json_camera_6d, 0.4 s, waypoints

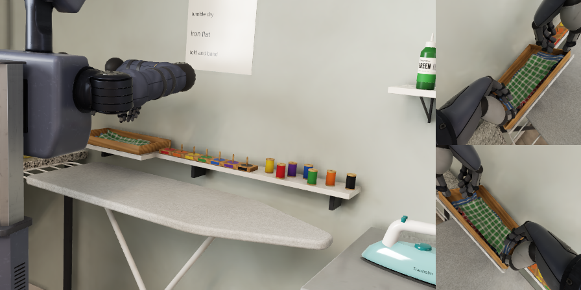R -359 -102 1971, -6 98 19, 29 -17 94, 20, tips 15 30 125, 21 64 126, 4 64 126, -13 65 122, -27 67 109. L -515 -132 2067, -7 98 19, -77 7 -63, 20, tips 15 -29 125, 21 -64 125, 4 -64 125, -13 -64 122, -28 -67 109. Base. Camera 1403, 7 -98 -19
{"right": {"position": [-0.359, -0.102, 1.971], "rotation": [-0.955, -0.116, 0.273, 0.290, -0.167, 0.942], "gripper": 0.020, "thumb": [0.015, 0.030, 0.125], "index": [0.021, 0.064, 0.126], "middle": [0.004, 0.064, 0.126], "ring": [-0.013, 0.065, 0.122], "little": [-0.027, 0.067, 0.109]}, "left": {"position": [-0.515, -0.132, 2.067], "rotation": [0.633, 0.188, -0.751, -0.771, 0.069, -0.633], "gripper": 0.020, "thumb": [0.015, -0.029, 0.125], "index": [0.021, -0.064, 0.125], "middle": [0.004, -0.064, 0.125], "ring": [-0.013, -0.064, 0.122], "little": [-0.028, -0.067, 0.109]}, "base": [0.000, 0.000, 0.000]}

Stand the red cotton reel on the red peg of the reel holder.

{"right": {"position": [-0.359, -0.101, 1.971], "rotation": [-0.955, -0.116, 0.273, 0.290, -0.166, 0.943], "gripper": 0.085, "thumb": [0.015, -0.008, 0.124], "index": [0.023, 0.102, 0.125], "middle": [0.006, 0.099, 0.126], "ring": [-0.011, 0.039, 0.086], "little": [-0.021, 0.043, 0.088]}, "left": {"position": [-0.515, -0.132, 2.067], "rotation": [0.633, 0.188, -0.752, -0.771, 0.066, -0.633], "gripper": 0.020, "thumb": [0.015, -0.029, 0.125], "index": [0.021, -0.064, 0.125], "middle": [0.004, -0.064, 0.125], "ring": [-0.013, -0.064, 0.122], "little": [-0.028, -0.067, 0.109]}, "base": [0.000, 0.000, 0.000]}
